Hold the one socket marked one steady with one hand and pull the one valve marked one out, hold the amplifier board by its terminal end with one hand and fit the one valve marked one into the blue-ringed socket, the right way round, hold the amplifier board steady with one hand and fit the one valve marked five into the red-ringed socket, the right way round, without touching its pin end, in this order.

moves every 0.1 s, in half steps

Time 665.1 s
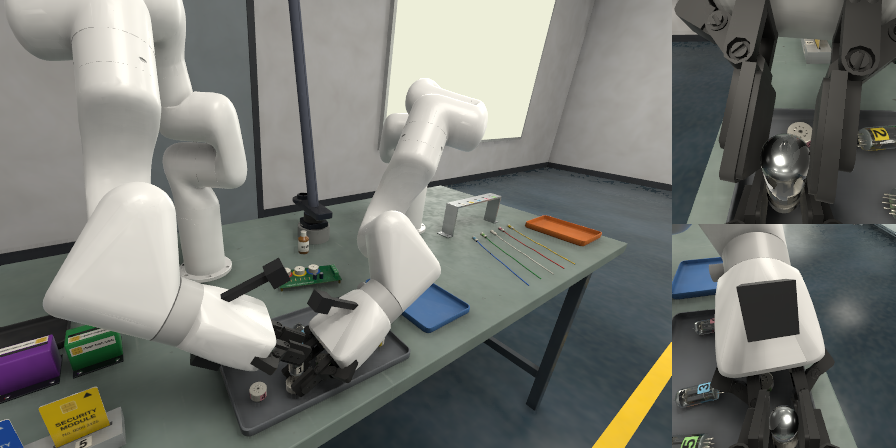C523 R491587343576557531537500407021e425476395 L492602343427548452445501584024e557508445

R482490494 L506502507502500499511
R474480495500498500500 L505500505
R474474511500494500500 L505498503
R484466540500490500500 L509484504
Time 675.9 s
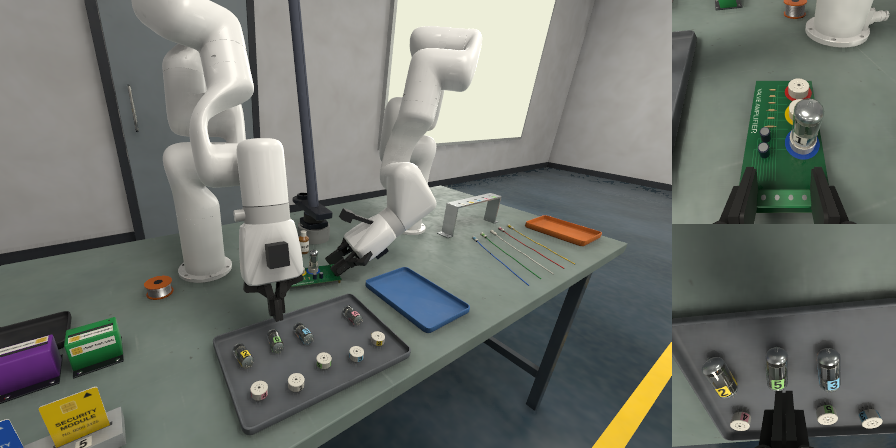C523 R480591367511597477590500543000e426469445 L505600427422557475469500595039e564472484

hold
R502512493
R506526484
R506532484e520492435
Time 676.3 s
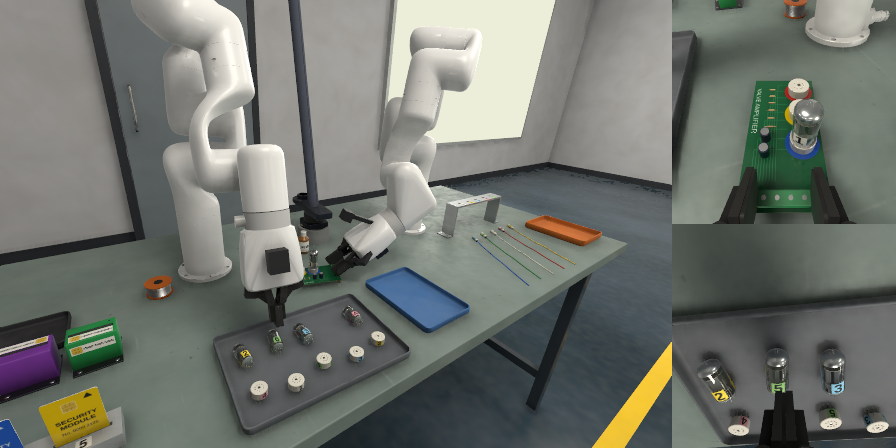C523 R480593366511597477590500543000e429468440 L505600427422557475469500595039e564472484

R507528488e513496441
R504520493
R501510498
R493504496
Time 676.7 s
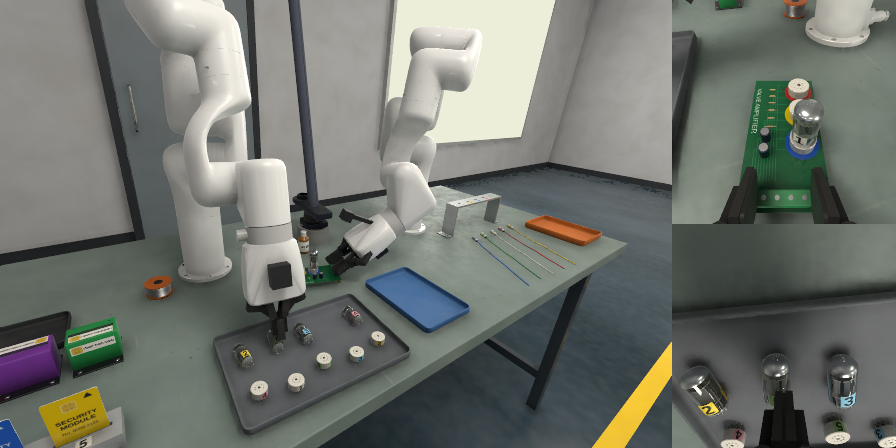C523 R481598364511597476590500543000e431468431 L505600427422557475469500595039e564472484

R486502493
R480504493
R480504493
R480502493
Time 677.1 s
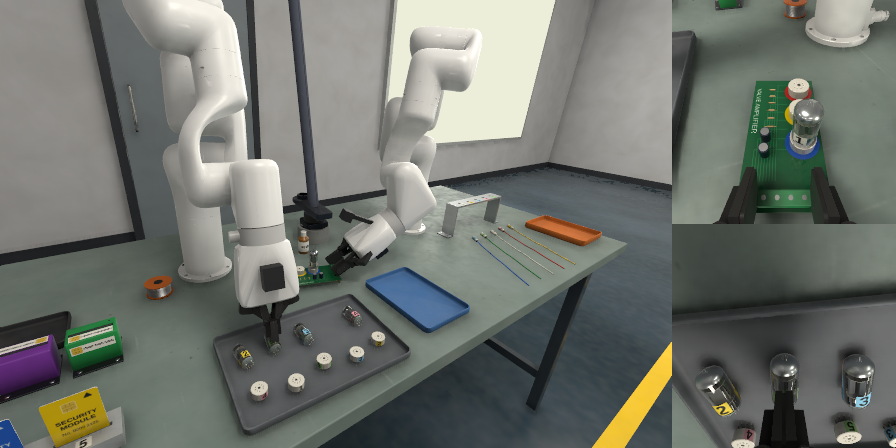C523 R479598362511597476590500543000e431468431 L505600427422557475469500595039e564472484

R480502493
R480504493
R482502494
R489494497
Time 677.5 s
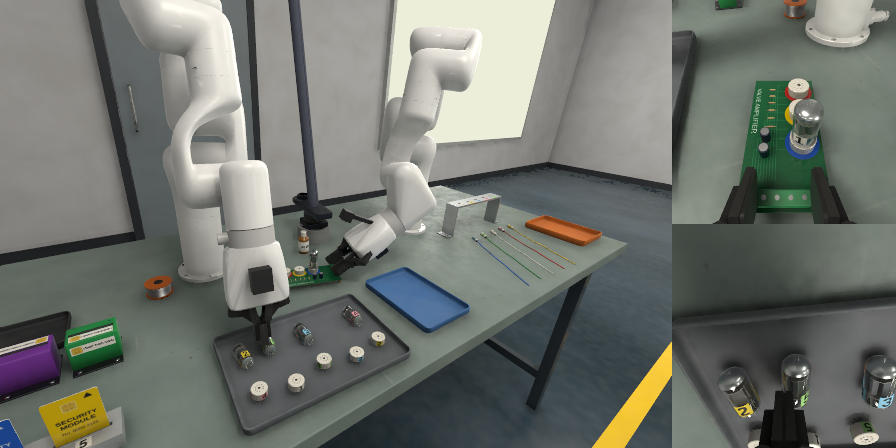C523 R475599361511597476590500543000e430467431 L505600427422557475469500595039e564472484

R496486501500500500532e482500517
R496486518e474500528
R493494535e474502534
R494500533e480502526
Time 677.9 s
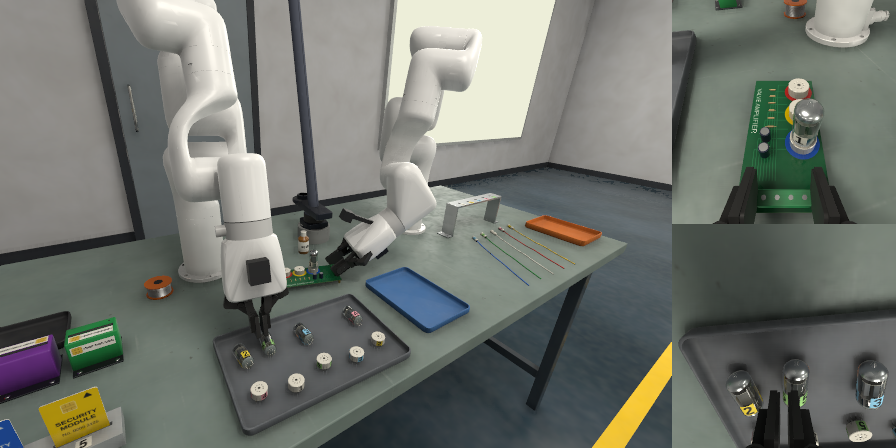C523 R473596364511597476590500543010e425468436 L505600427422557475469500595039e564472484

R498502523e485502514
R499502513
hold
hold
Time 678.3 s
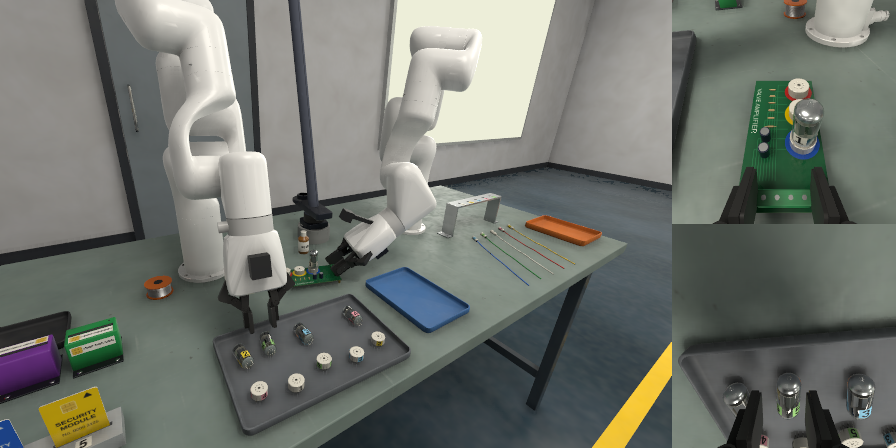C523 R473597367511597476590500543032e423468438 L505600427422557475469500595039e564472484

hold
R504504499496500509500
R507508496492500517500
R505518497493500514500
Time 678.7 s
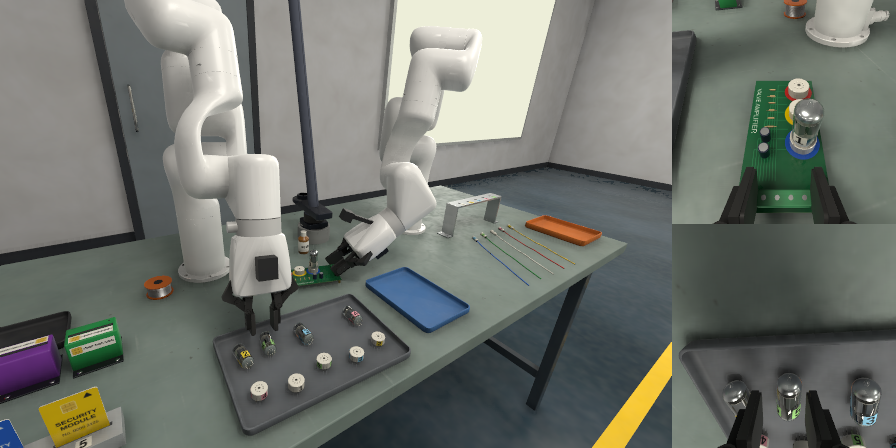C523 R474597367505596474590507543032e427468439 L505600427422557475469500595039e564472484

R502526499496500507500
R502522501499500502500
R502514501
R500510500
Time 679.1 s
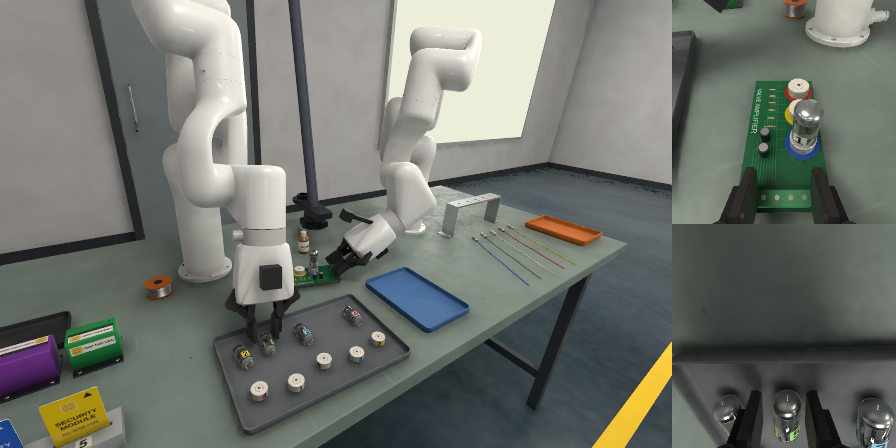C523 R474602367502596472590510543032e433468434 L505600427422557475469500595039e564472484

hold
hold
R500500500500500500468
hold
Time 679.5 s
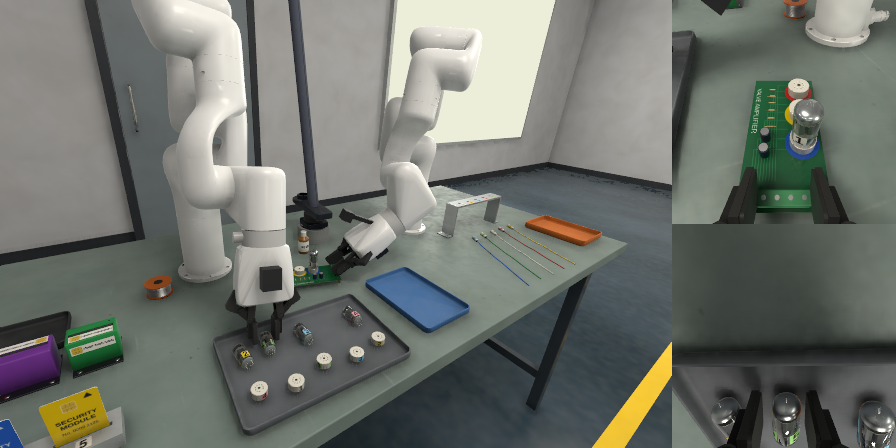C523 R474602367502596472590510543030e434468433 L505600427422557475469500595039e564472484

hold
hold
hold
hold
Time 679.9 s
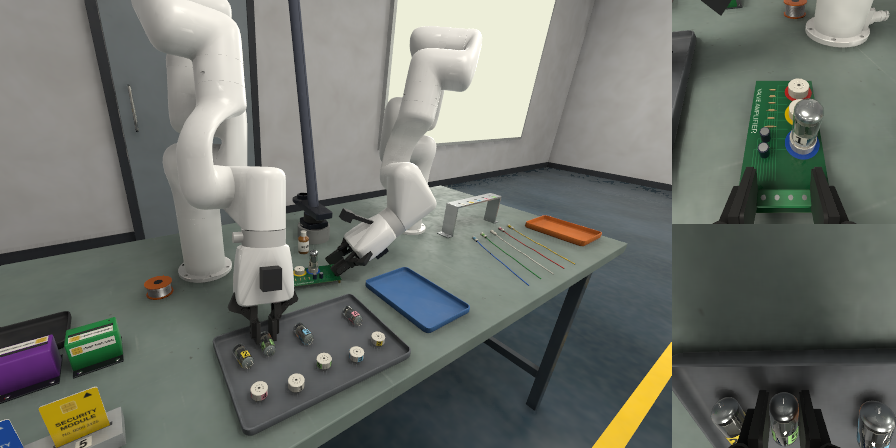C523 R474602367502596472590510543021e434468433 L505600427422557475469500595039e564472484

hold
hold
R498482499
R498464501501502502500
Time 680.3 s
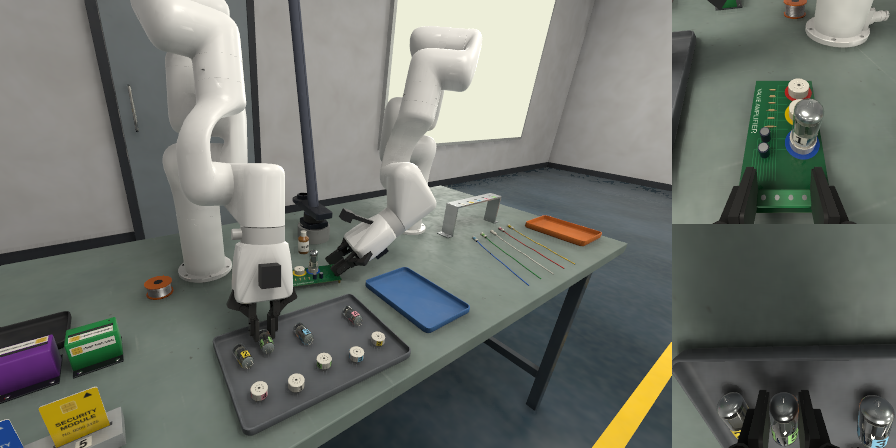C523 R473601367502596472590511543021e432468435 L505600427422557475469500595039e564472484

R500456508507506502500
R501460518514512505500
R501474529522518506500
R499488535527520507500
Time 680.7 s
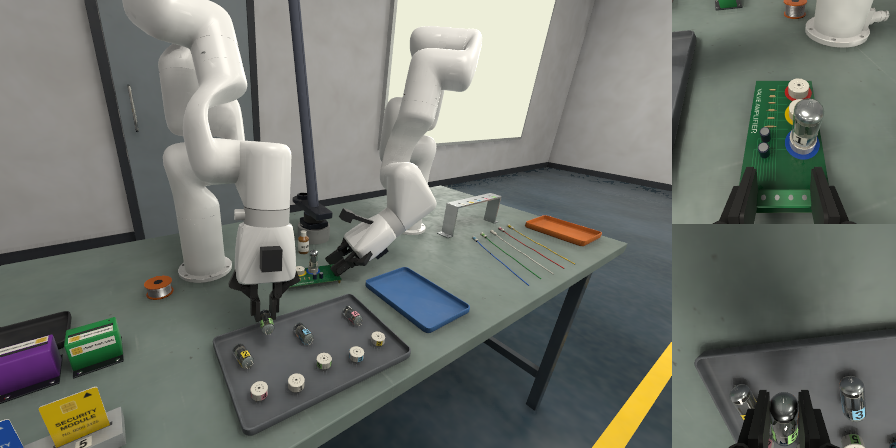C523 R474593372497599484594509534021e424469443 L505600427422557475469500595039e564472484

R498492538529522509500
R498494538531524508500
R498494538533524508500
R498494538533524506500
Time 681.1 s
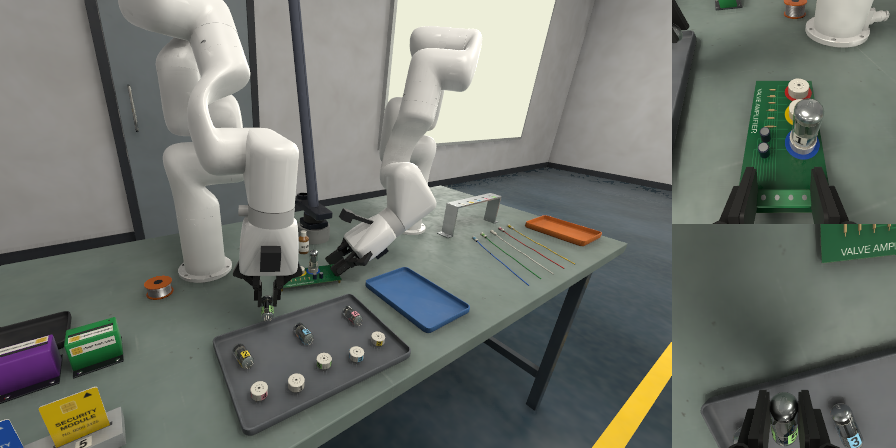C523 R473592380491599508598507520021e423468441 L505600427422557475469500595039e564472484

R500492537533522506500
R498494538533522506500
R498494538534522503500
R499494535533520501500
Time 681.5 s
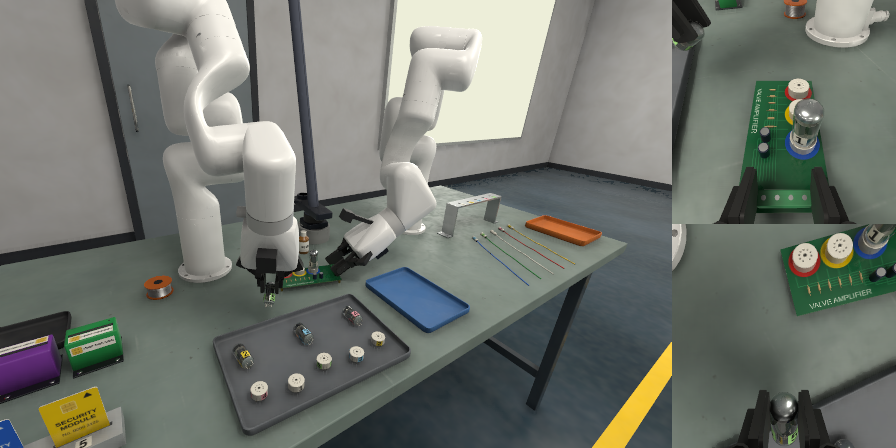C523 R473590388491595529600507507021e425468436 L505600427422557475469500595039e564472484

R499494535533520500500
R498494538533522500500
R499492535532522498500
R499492535534520497500
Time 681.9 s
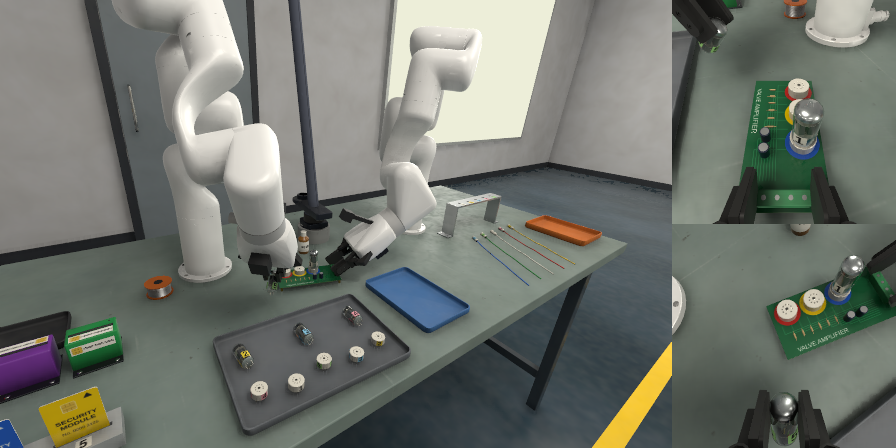C523 R473589396499586552600506493021e426467431 L505600427422557475469500595039e564472484

R499492535534520495500
R498494538533520493500
R499494535533520491500
R500492537533520491500
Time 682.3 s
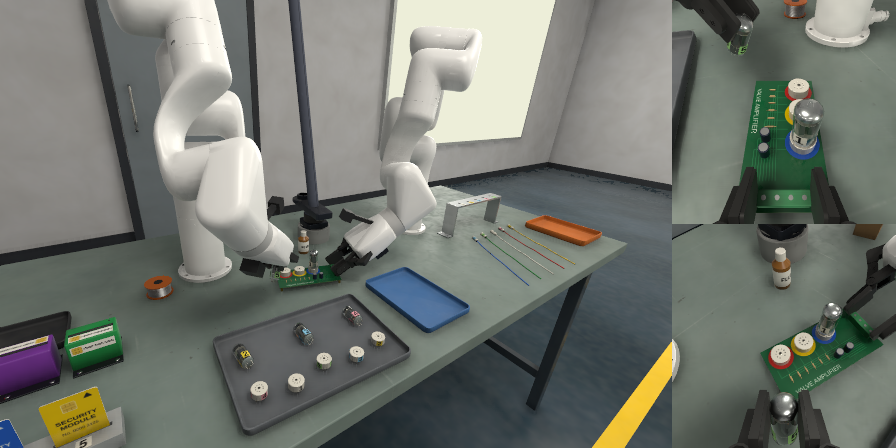C523 R473587405514568572597504478021e428467425 L505600427422557475469500595039e564472484

R502490537532520489500
R500492537532520489500
R499492535530522488500
R501492535529522486500
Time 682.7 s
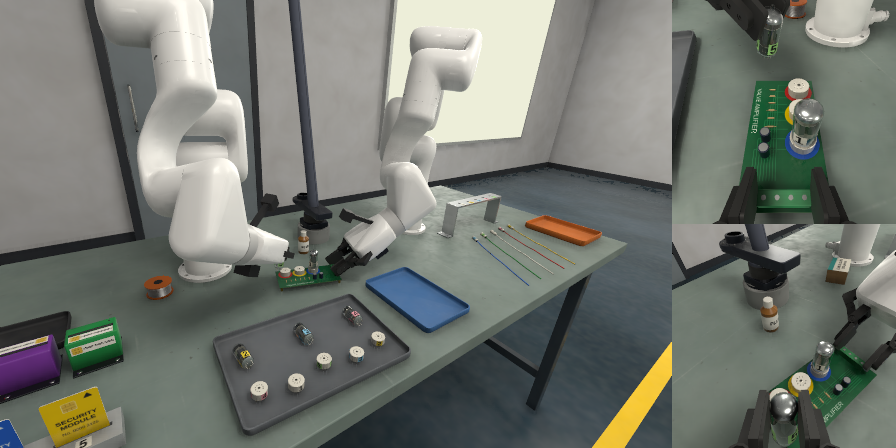C523 R473585412528551581594503466021e429468419 L505600427422557475469500595039e564472484

R501492535529520486500
R500494533529520486500
R501506527524516488500
R501518518514510492500
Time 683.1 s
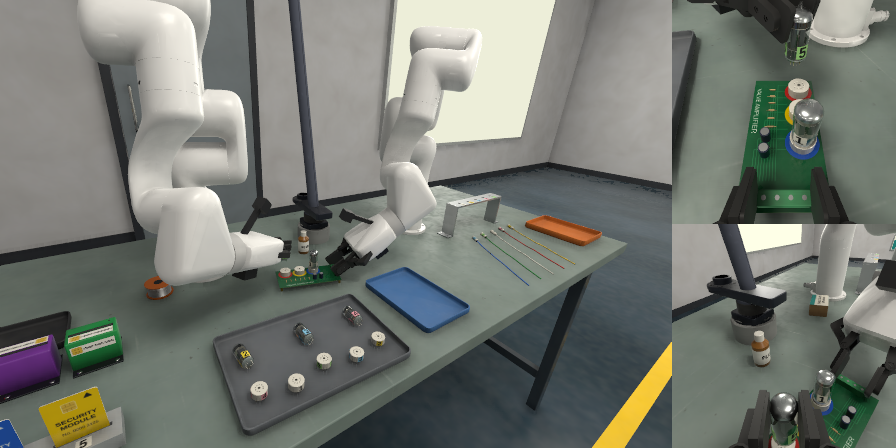C523 R474585419545529585588501453021e430470410 L505600427422557475469500595039e564472484

R498524509507506496500
R499524502502502499500
R500516500
hold
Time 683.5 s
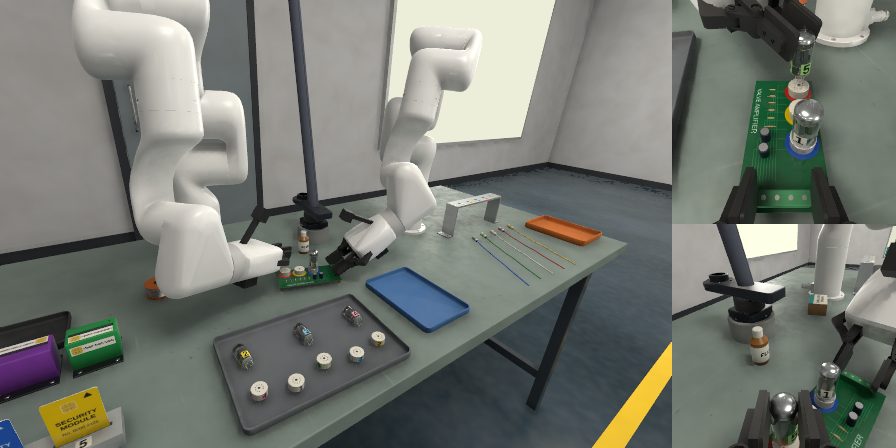C523 R474589420546527584587502451021e432473403 L505600427422557475469500595039e564472484

hold
hold
R500502500
R502510501501500498500
R502516501
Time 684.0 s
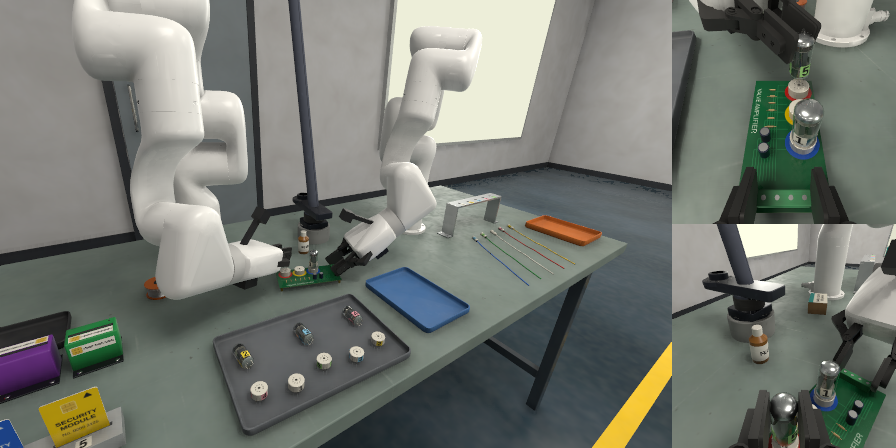C523 R474590420546526585587501452021e433473401 L505600427422557475469500595039e564472484

R500518500502500499500
R499520498
R500522500
R500522500
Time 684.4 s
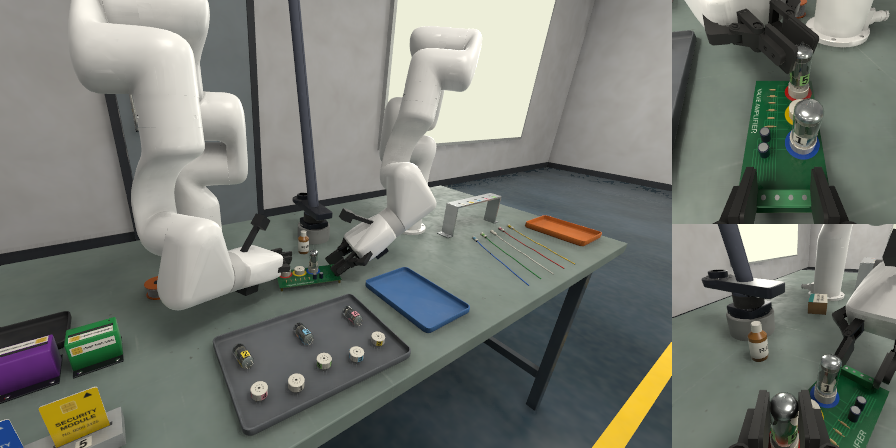C523 R474592420547524585587501452021e434476396 L505600427422557475469500595039e564472484

hold
R500514500
R500516500
hold
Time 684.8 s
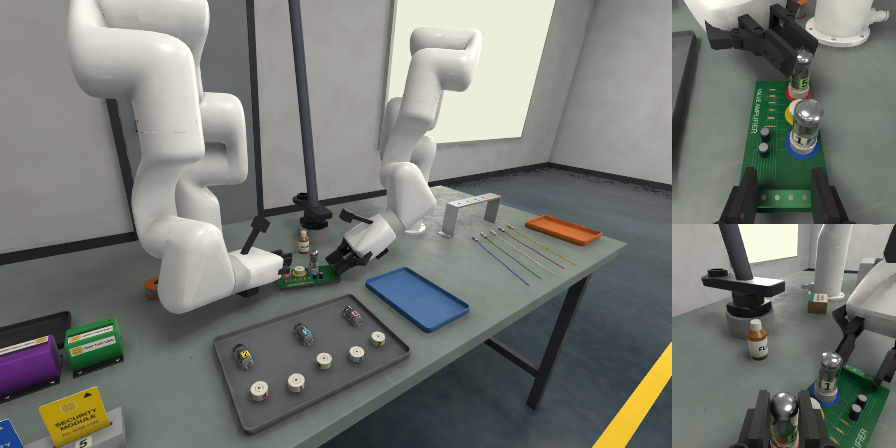C523 R474593420547523585588501452021e435477395 L505600427422557475469500595039e564472484

R500514500
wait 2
R500508500
R500502500
R500498500
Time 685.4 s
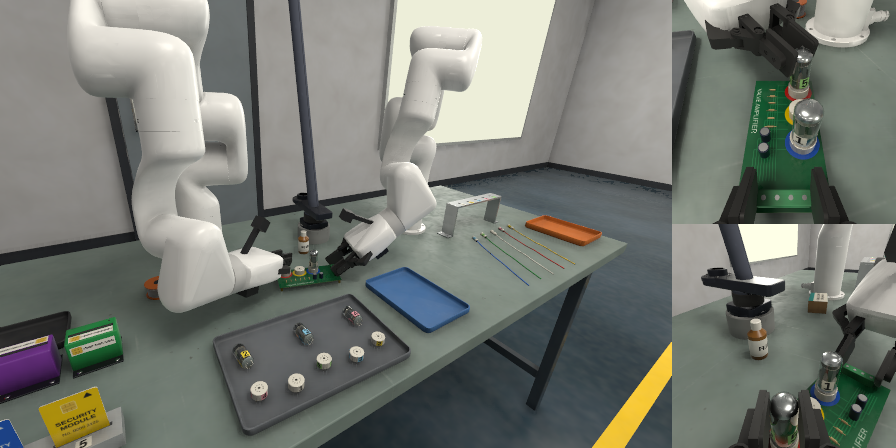C523 R474593420547524585587501452021e435476396 L505600427422557475469500595039e564472484

R500496500
hold
hold
hold
R500500500
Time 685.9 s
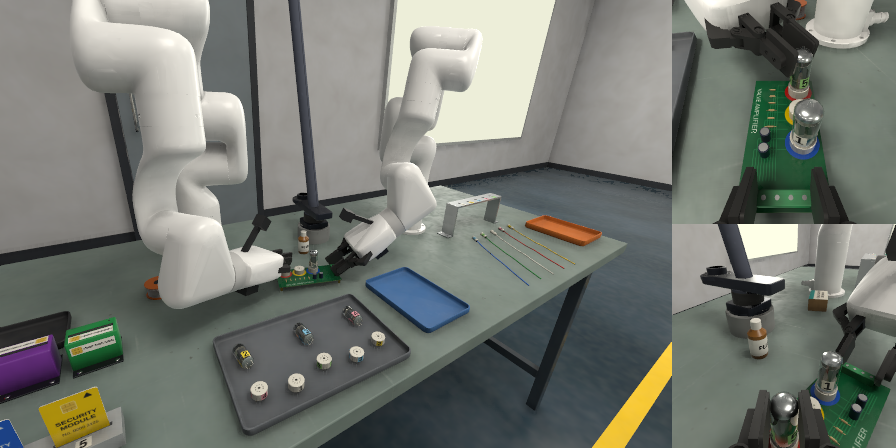C523 R474593420546526585587502452021e434475397 L505600427422557475469500595039e564472484

R500502500500500500511 L500502500501500498517
hold
L500500500
hold
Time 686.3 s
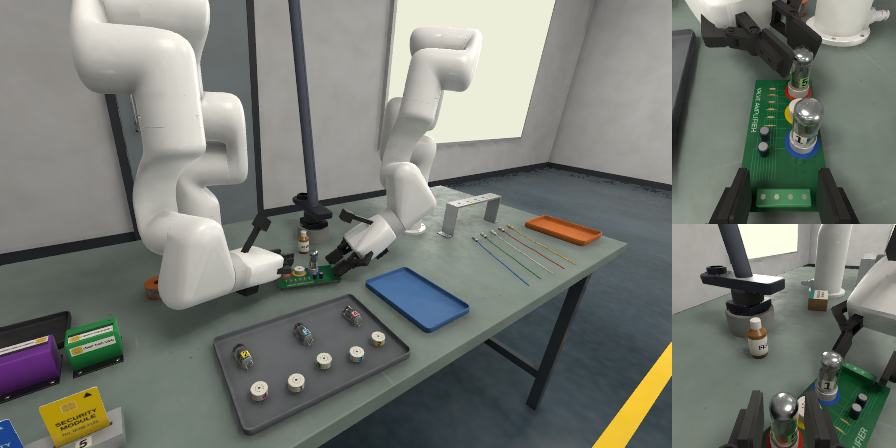C523 R474593420546525585587502452032e434475397 L505600427422558475469500595053e564472484

hold
L500500500
R499498498 L502496499
R496484493 L511480503
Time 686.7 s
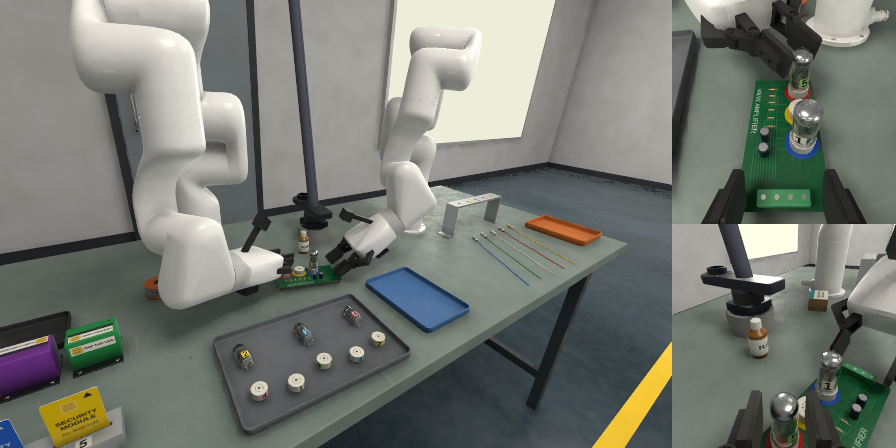C523 R474593420546525585588502452032e434475397 L505600427422558475469500595056e564472484

R492464484500500500528 L522460506500498500514
R486438473 L542444511500500500500
R483420465 L560432515498500501500
R480412462 L565432520
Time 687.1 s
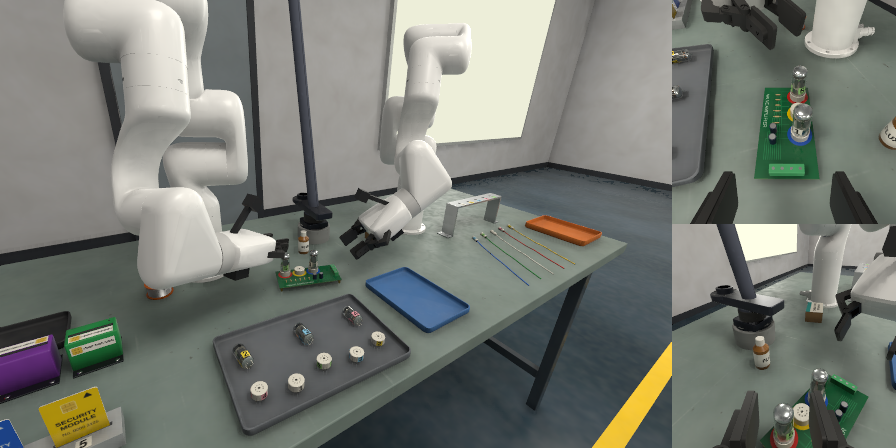C523 R471578414547526585587502451042e429470409 L516587430423558473468501595070e563468504

R481418468 L558440524502502501500
R489450480 L533466516502502501500
R494482493
L501500502
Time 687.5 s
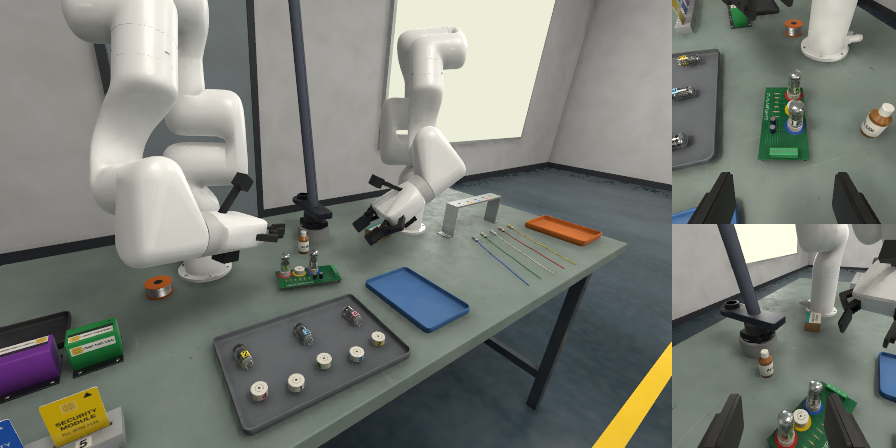C523 R468569410546526585587502451060e426468418 L522581433422558474469500595070e562468519

hold
hold
L500500500
hold
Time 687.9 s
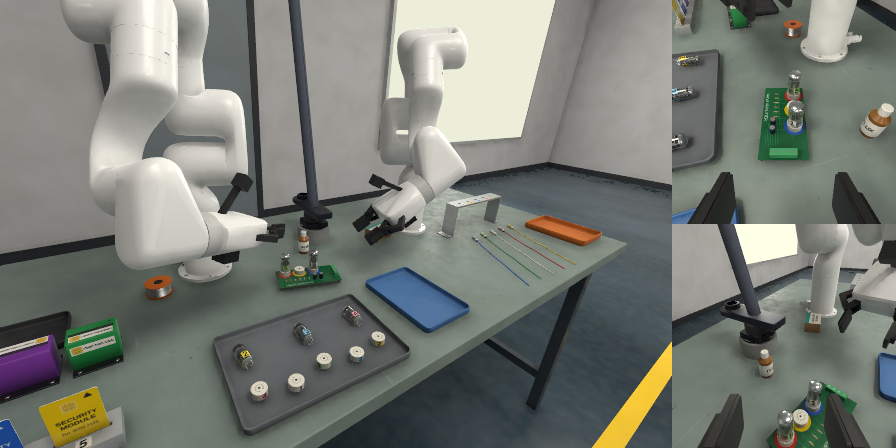C523 R468569410546526585588502452060e426468418 L522580433422557475469500595070e562468519

hold
hold
hold
hold
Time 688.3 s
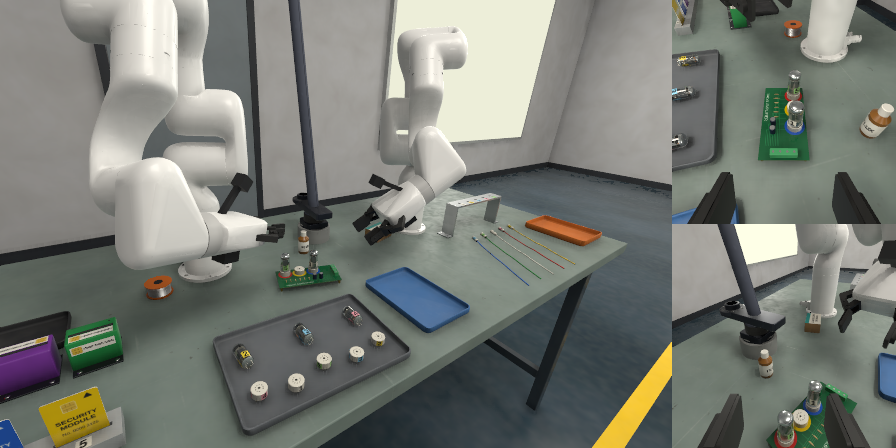C523 R468569410546525585588502452060e426468418 L522580433422557475469500595070e562468518

hold
hold
hold
hold
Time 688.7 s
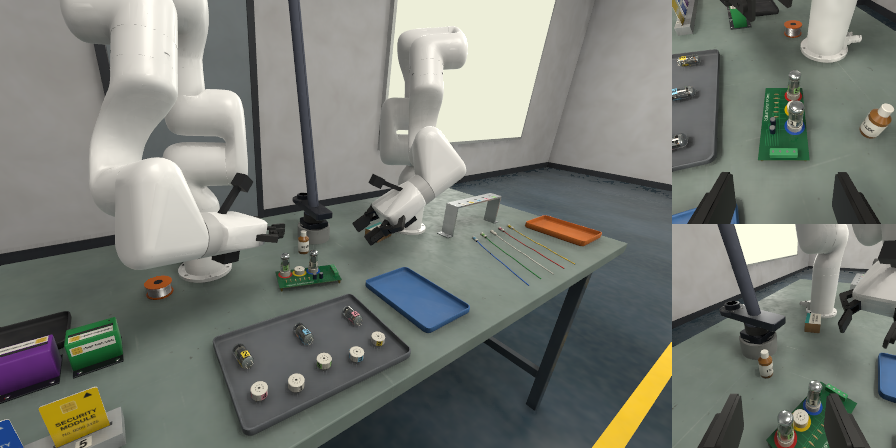C523 R468569410546525585588502452060e426468418 L522580433422557475469500595070e562468518

done
